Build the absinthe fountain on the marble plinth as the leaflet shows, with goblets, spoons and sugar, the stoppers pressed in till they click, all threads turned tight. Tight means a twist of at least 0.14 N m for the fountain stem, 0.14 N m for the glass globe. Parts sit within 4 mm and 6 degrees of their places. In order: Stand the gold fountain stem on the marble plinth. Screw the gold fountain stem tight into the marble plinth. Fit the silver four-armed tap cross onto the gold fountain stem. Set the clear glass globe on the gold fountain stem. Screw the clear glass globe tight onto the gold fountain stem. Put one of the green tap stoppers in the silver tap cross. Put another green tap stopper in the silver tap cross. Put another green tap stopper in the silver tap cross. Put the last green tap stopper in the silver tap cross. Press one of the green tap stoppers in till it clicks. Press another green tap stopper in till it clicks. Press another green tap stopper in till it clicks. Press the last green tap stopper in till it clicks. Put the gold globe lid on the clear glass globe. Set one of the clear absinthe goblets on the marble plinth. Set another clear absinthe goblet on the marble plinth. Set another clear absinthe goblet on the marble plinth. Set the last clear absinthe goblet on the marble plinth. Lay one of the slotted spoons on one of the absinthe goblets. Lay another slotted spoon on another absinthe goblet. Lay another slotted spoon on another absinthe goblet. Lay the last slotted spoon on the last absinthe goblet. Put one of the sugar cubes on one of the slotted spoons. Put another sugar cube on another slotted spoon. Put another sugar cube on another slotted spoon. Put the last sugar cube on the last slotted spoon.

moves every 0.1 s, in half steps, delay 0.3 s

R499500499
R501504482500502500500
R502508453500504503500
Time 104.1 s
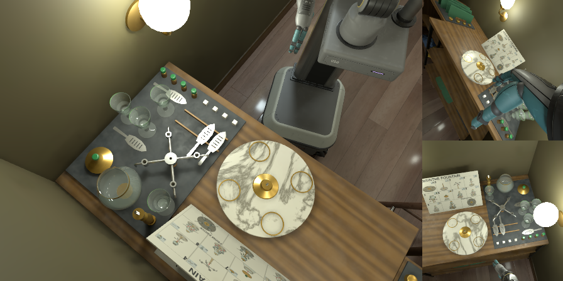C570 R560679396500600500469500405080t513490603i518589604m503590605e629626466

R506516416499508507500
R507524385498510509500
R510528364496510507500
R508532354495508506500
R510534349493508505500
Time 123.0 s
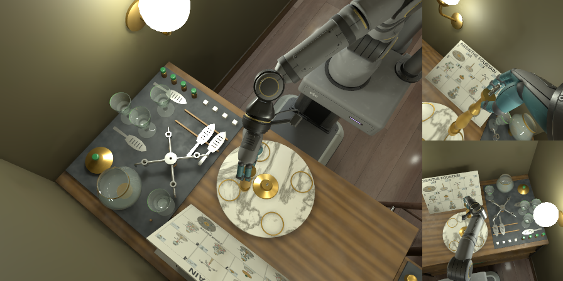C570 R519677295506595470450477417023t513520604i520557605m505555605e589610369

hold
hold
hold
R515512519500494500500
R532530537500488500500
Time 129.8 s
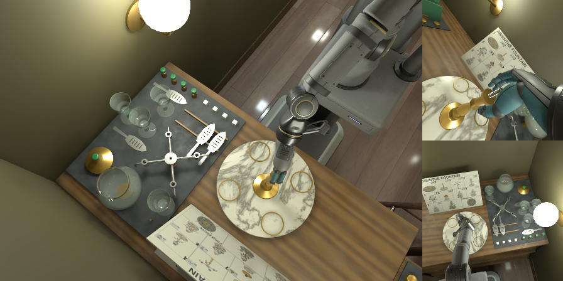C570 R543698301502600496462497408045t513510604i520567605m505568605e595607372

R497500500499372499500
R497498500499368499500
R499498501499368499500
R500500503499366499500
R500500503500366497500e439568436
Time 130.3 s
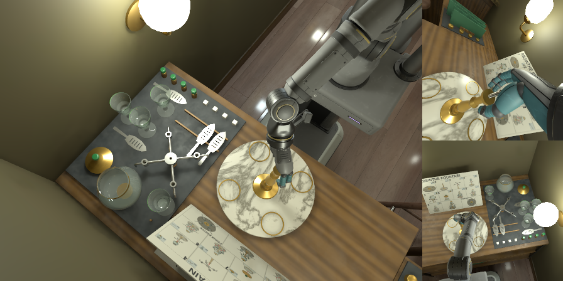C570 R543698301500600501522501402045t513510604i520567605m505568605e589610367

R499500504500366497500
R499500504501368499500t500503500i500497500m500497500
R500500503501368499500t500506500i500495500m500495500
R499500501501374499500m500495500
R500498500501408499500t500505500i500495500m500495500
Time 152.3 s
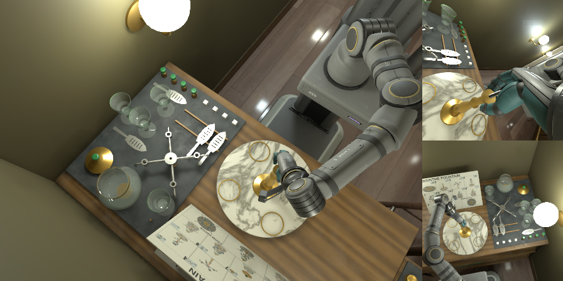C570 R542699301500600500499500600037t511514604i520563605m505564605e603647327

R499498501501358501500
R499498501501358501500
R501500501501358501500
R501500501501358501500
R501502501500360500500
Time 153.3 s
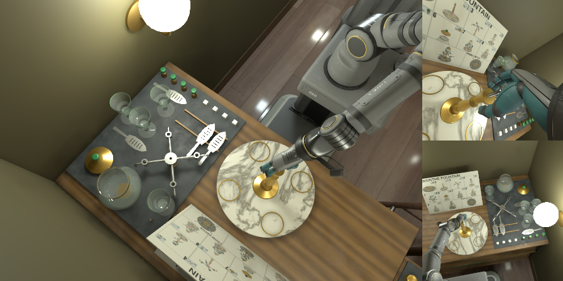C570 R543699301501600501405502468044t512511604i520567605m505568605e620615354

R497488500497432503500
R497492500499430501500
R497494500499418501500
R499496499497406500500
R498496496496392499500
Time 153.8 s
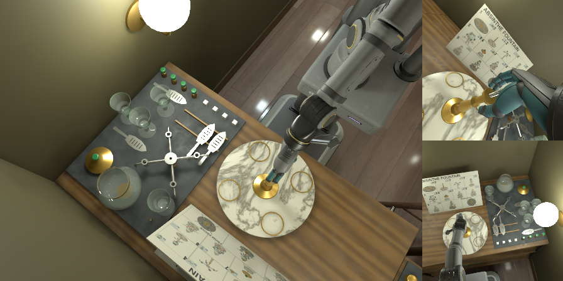C570 R543699301501600501440501420044t512511604i520567605m505568605e600607370

R498496496496378499500
R497498497497368500500
R496500502497362500500
R497500503499360499500
R499500504499360499500
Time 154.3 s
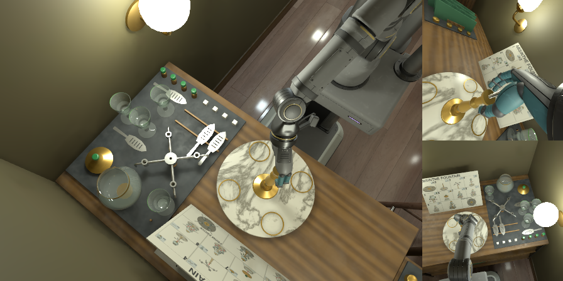C570 R543698301500600501506501400044t512511604i520567605m505568605e591609369

R499500504500360497500
R499500504501360499500t501501500
R499500504501360499500t501506500i500495500m500495500
R497500503500360500500
R499500501501388499500t500505500m500495500
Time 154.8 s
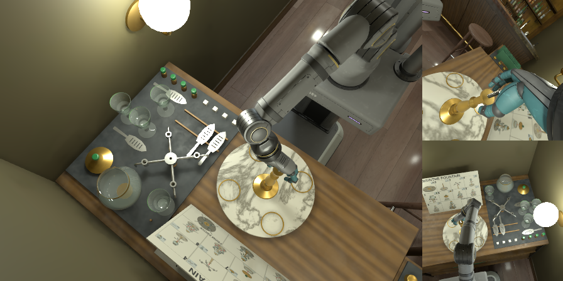C570 R543698301500600500586500449044t512511604i520567605m505568605e576620359

R499498501501430499500t500504500i500496500m500495500
Rt500504500i500496500m500496500
R499498501t500504500i500496500m500495500
Rt500504500i500496500m500495500
Rt500499500i500496500m500501500
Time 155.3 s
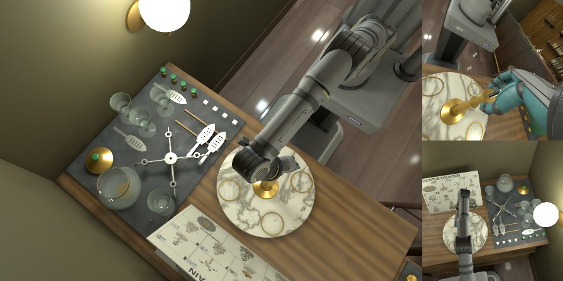C570 R543698301500600500597500524031t513517605i520561605m505561605e569634348

Rt500505499i500499500m500498499
Rt501511497i499497499m500495498
R500500500500498500500t501515496i499495499m500493498
R500500500500496500500t500511497i499496499m500494498
Rt500511498i499495499
R500500500500496500500
R500498500500506500500
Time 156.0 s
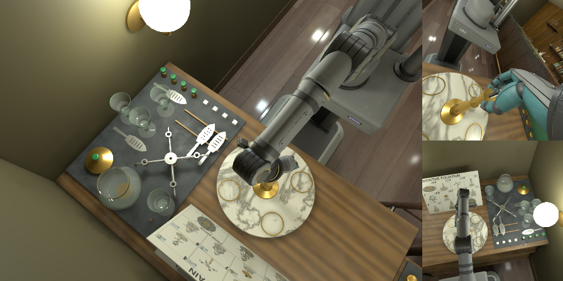C570 R543698301500600500596500527026t513520604i520558605m505559605e569635348

R500500500500544500500e508476515
R500500500499588501500
R500500500499620501500
R500500500500636500500
R499498499499642499500
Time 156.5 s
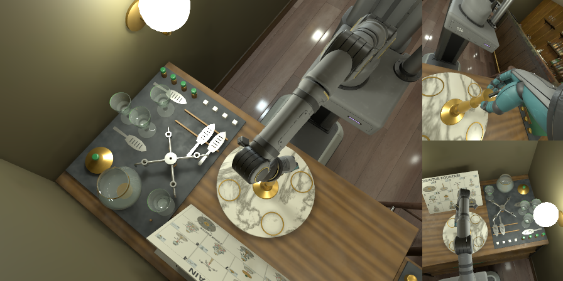C570 R543699301500600501599500517026t513520604i520558605m505559605e569634348

R499498499499642499500t501512497
R499500499499642499500t501514496i499494498m500493498
R499500499500642500500t501516496
R499500499500642500500t501517496i499493499m499493498
R497500500500640500500i499494499
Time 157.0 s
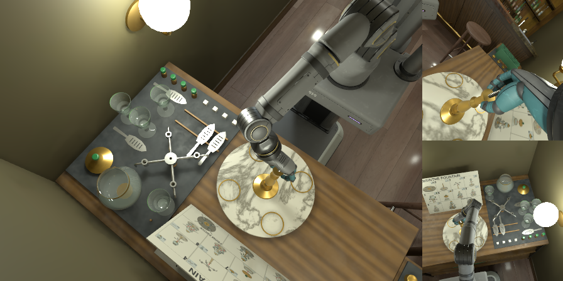C570 R543698301500600500579500438026t513520605i520558605m506558605e576620359

R497500500500634500500
R497500500500624500500
R497500500500610500500e561486510
R497500500499594501500
R497500497499582501500
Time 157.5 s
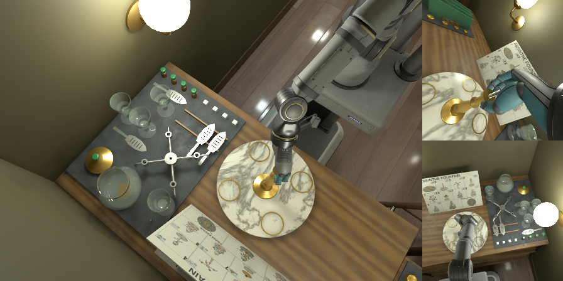C570 R543699301500600501493501400025t513520605i520557605m505558605e590609370

R497500497499574501500
R496502499499580501500
R496502499500594503500
R496498499502610504500e628562397
R496496499503624506500
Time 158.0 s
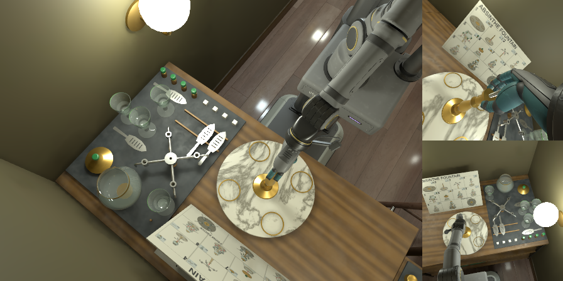C570 R543699301502600500429501430025t513521604i520558605m505559605e602607369

R494498500503634506500
R494498500502640504500
R496500502502644504500
R496500502501644501500
R497500503503644500500
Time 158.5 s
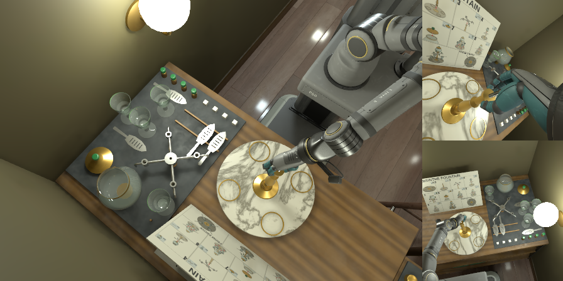C570 R543699301501600499400501502025t513520605i520558605m505558605e624619350

R499500501503644500500
R500500503504644498500
R500502503504642498500
R500500503503628497500
R500500503503590497500
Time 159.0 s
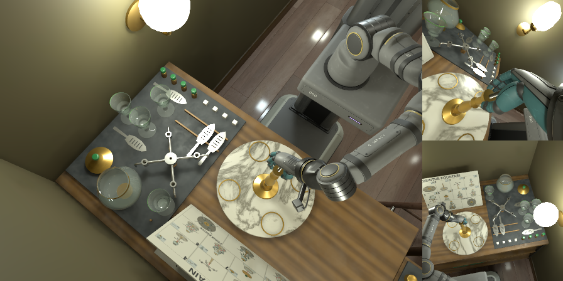C570 R542698301500600498439501579025t512520605i520558605m505558605e621639332

hold
R500500503
Rt501512497i500495499m501493498
R500500503501502499500t501511497m501494498
hold
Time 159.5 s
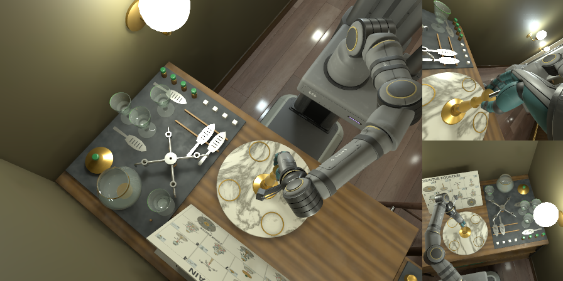C570 R542699301499600500512501599025t512520605i520558605m505559605e601648327

Rt501510498i499496499m500495499
Rt500505499i499498499m500498499
R499500501500498500500t499500500i500501500m499500500
R499500501500496500500t500499500i500501500m500501500
Rt500499500i500502500m500502500
R499500501500496500500t500498500i500503500m500503500
R499500501500494500500t500497500i500504500m500504500
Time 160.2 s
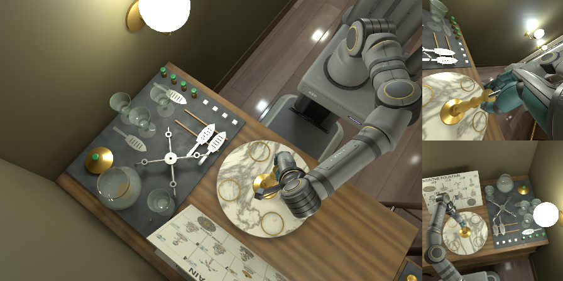C570 R542699301500600500513500599027t512519605i520558605m505559605e600648326

R499500501500464500500t500492500i500507500m500507500
R500498500500424500500t500494500e573480506
R500498500500388500500
R500496500500368500500t501499500
R499498501500360500500i500501500
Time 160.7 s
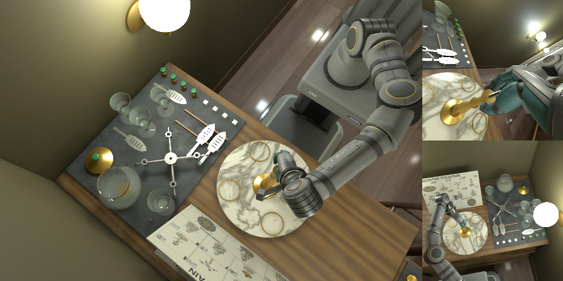C570 R542699301500600500507500600036t512515605i520563605m505564605e602648326

R499498501501358501500
R499498501501358501500
R500500500501358501500
R500500500501358501500
R501502501500358500500
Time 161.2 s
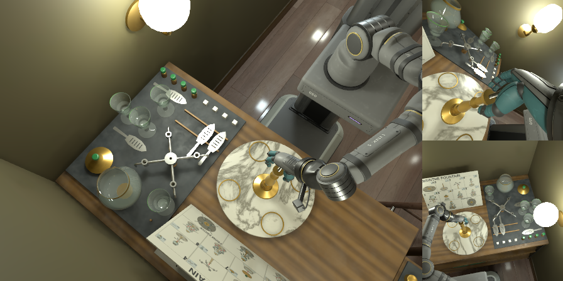C570 R542699301500600499429501571044t513511605i520567605m505568605e622637333

R501502501499368501500
R501502499499382501500
R501502499499396501500
R500498497497410500500
R499494499497422500500
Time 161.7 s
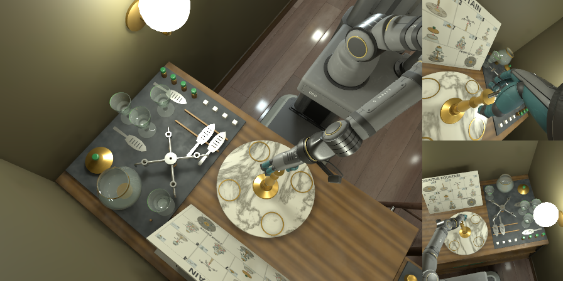C570 R542699301501600501402501481044t513511605i520567605m505568605e621616353

R496490499496430502500
R497490500499434501500
R497492500499432501500
R499494499500418500500
R499496499497404500500
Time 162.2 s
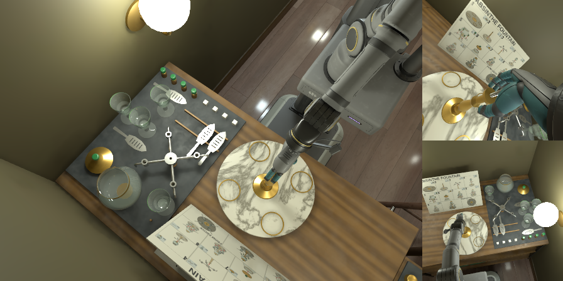C570 R543700301501600501432501427044t513511605i520567605m505568605e601607369

R498496496496388499500
R498496496496376499500e437528465
R499498499496366499500
R497500500497360500500
R497500503499358499500
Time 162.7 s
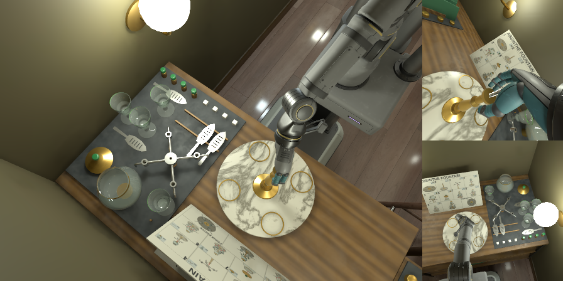C570 R543699301500600502475502403044t513511605i520567605m505568605e591608372

R499500504499358499500
R499500504501358499500
R499500504501360499500
R499500504501360499500
R497500503500360500500m500499500
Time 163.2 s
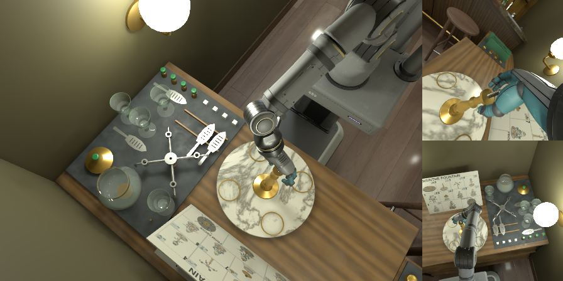C570 R543699301499600500563500422044t513511605i520567605m505568605e577618362

R497500503500360500500t500505500i500495500m500495500
R499500501500360500500e511560437
R500498500501388499500t500505500i500495500m500495500
R500498500501430499500t500505500i500495500m500495500
Rt500505500i500496500m500495500
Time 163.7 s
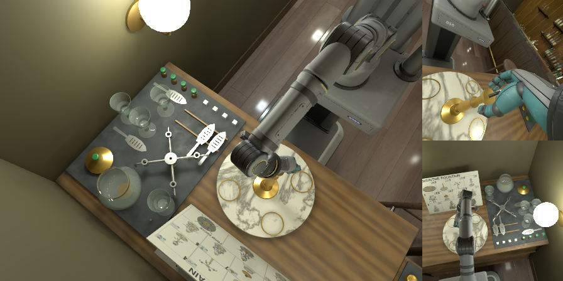C570 R543699301499600500598501520042t513512605i520567605m505566605e568633350

R499498501t500505500i500496500m500495500
Rt500502500i500496500m500497500
Rt500500499i500496500m500500499
Rt500507499i499498500m500497499
R500500500500498500500t501518495i499494498m500492497
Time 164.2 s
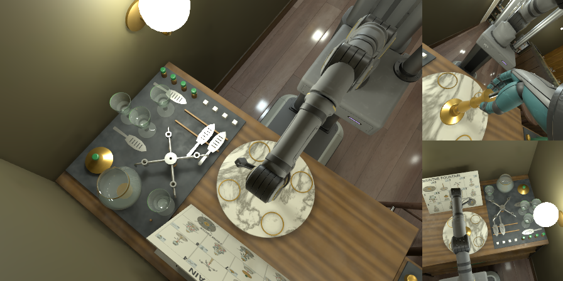C570 R543699301500600500576500564028t513518605i520559605m505559606e570639343

R500498500500496500500t502526492i498490497m500488496
R500498500t502520495i499492498m500490497
R500498500500496500500t501519495i499492498
R499498501500496500500
R499498501500506500500
R499500501500546500500
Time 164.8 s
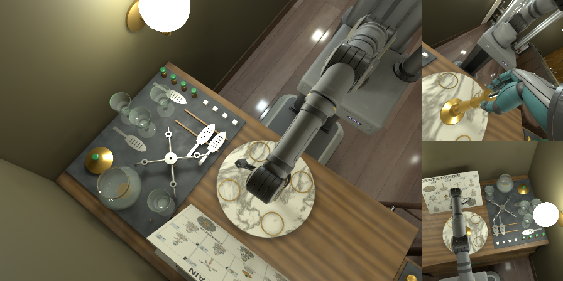C570 R543699301500600500576500565025t513520604i520557605m506558605e571639343

R500500500500588500500t501520494i499491498
R500498500500620500500m499489496
R500498500500636500500t502521493i498491497
R500498500500640500500
R500498500500642500500t502522493i498490497
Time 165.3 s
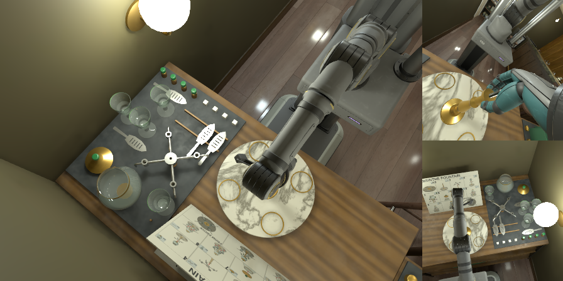C570 R543699301500600500586500551025t513520605i520557605m506558605e569638345

R501498499500642500500m500488496
R500498497499644499500e560420559
R499498499499644499500t502525491i499489497m500488495
R499498499499644499500t502527490i498488496m499487495
R499498499500642500500i498488497
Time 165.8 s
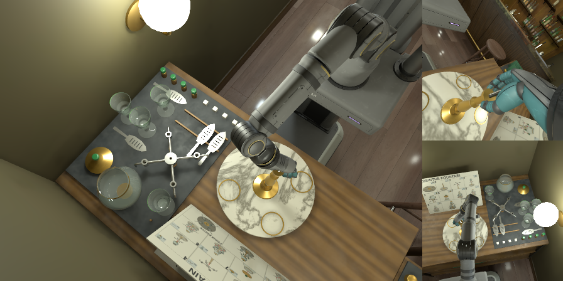C570 R543699301499600500591501459025t513520604i520558605m505558605e572624358

R499500499500640500500
R499500499500632500500
R497500500500624500500
R497500500500610500500
R497500500499594501500
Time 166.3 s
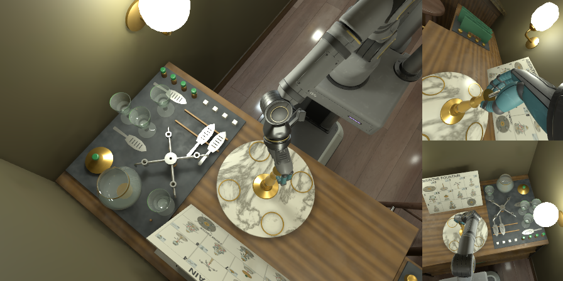C570 R543699301500600500515500401024t514520605i520557605m505557605e587610369

R499500499499580501500
R497500497499574501500
R497500497500576500500
R496500499501582501500
R496498499502590504500t501526491i498487496
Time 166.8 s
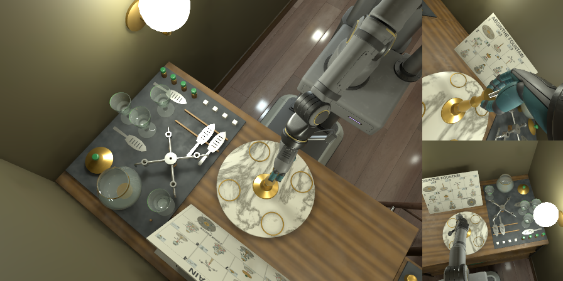C570 R543699301501600501443501418024t514521604i520558605m505558605e598607372

R494498500502602504500e603548413
R494498500502618504500
R494498500502632504500
R496498502503640503500
R496498502503642503500
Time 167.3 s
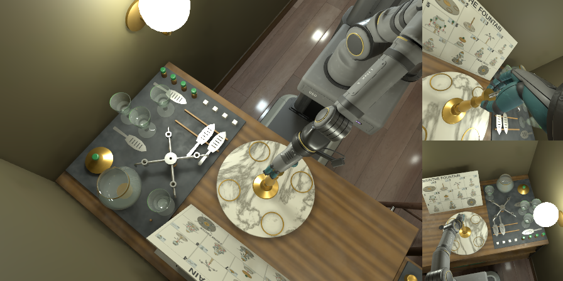C570 R543699301502600500407501462024t513521604i520557605m505558605e613611360

R497500503501644501500
R499500501503644500500
R500500503503642500500
R500500503504616498500
R502500504504572498500t507527491i499490497
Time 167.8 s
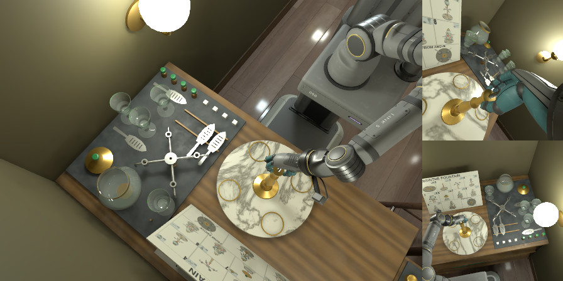C570 R542699301500600499410501544024t512520605i520556605m505557605e622628339

hold
Rt511527491
R504498504501506499500
Rt513527491
hold
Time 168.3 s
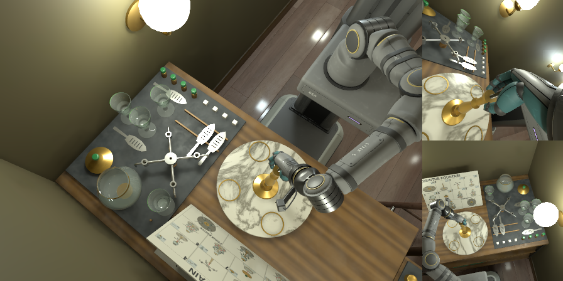C570 R542699301499600500468500595023t506521604i521555605m505559605e611641329

R502500504
Rt509520495i498493498m499490497
Rt502506499i499498499m500497499
R500498503501502499500t499499500i500501500m500501500
Rt500499500i500501500m500502500
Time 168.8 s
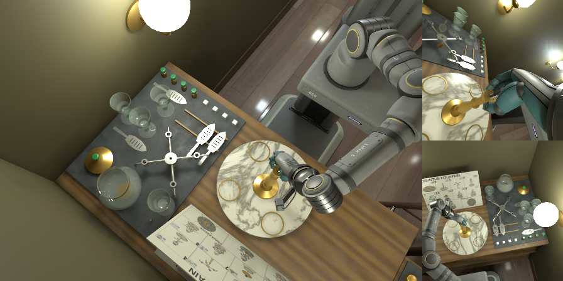C570 R542699301499600500470500595024t508521604i521555605m505559605e610641329

Rt500499500i500502500m500502500
R501500501t500499500i500502500m500503500
Rt501494500i500506500m500506500
R499500501499498499500t504491499i499510500m500508499
R499500501t504493500m500505500
Rt504497500i499505500m500502500
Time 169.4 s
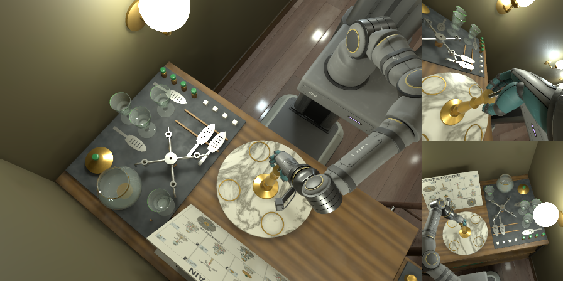C570 R542699301499600500471500596030t507517605i521559605m505562606e610641329

Rt502500500
hold
Rt501501500
R499482501
R499456501
R487432502502498504500
R471418506500494508500
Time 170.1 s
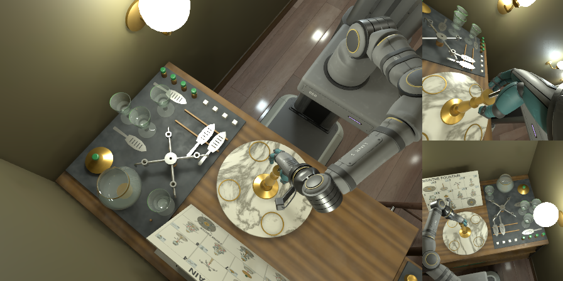C570 R542699301500600500470500595045t512510604i520568605m505568605e610641329

R441442511502488515500t500494500i500506500m500506500
R412484523501480523500t500492500i500508500m500508500
R391526531499472528500
R382550538497468530500
R380562543496466529500
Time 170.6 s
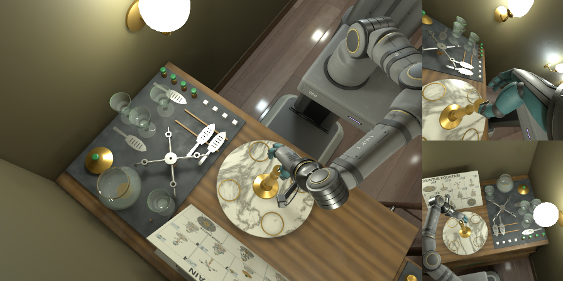C570 R540689302497600500468499595045t512511604i520568605m505568605e609637331

R382570547494464524500
R383574548494464519500
R382576550494466516500
R382578547492468512500
R382578544492470509500
